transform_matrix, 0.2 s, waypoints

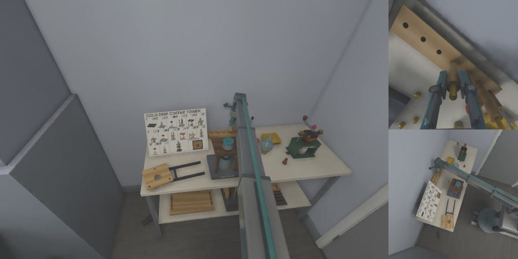R 1039 -242 117, 8 7 -99, 64 -77 0, 21. Camera 40 160 921, 76 -9 -64, -11 -99 0
matrix: 0.763 0.642 0.076 1.039 0.638 -0.767 0.066 -0.242 0.101 -0.002 -0.995 0.117; gripper: 0.021

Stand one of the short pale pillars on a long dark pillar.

matrix: 0.763 0.642 0.076 1.038 0.638 -0.767 0.066 -0.242 0.101 -0.001 -0.995 0.130; gripper: 0.011
